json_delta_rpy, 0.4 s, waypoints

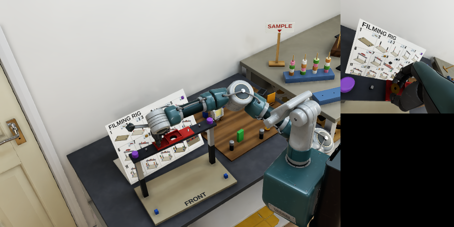R 557 172 1053, 1 1 -100, 74 -67 0, 18, tips 15 31 124, 24 65 125, 6 63 124, -10 42 57, -22 41 51. Base. Camera -286 852 2085, 57 -52 -64, -73 -67 -11

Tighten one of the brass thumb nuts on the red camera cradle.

{"arm": {"position": {"x": -0.3, "y": -0.7, "z": 0.3}, "rotation": {"roll": -0.2, "pitch": 0.4, "yaw": 7.3}, "grip": 0.25, "thumb": {"thumb_x": -0.2, "thumb_y": -3.7, "thumb_z": 0.2}, "index": {"index_x": 0.1, "index_y": 3.2, "index_z": 0.1}, "middle": {"middle_x": 0.3, "middle_y": 2.4, "middle_z": 0.2}, "ring": {"ring_x": -0.1, "ring_y": -0.6, "ring_z": 0.3}, "little": {"little_x": 0.6, "little_y": -0.8, "little_z": 0.7}}, "base": {"forward": 0.9, "left": -0.1, "turn_left": 0.0}}
